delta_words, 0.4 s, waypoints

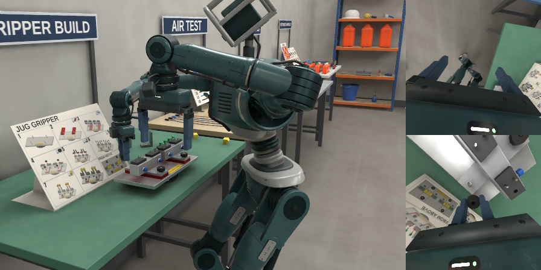R -286 468 1385, 1 100 -1, 55 -2 -84, 28. L -87 262 890, 0 100 0, -87 0 50, 110. Base. Camera 578, 0 27 96, 100 0 0

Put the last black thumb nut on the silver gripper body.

R right 3 down 4 away 3 ccw 2 close 27 L right 0 B500500500
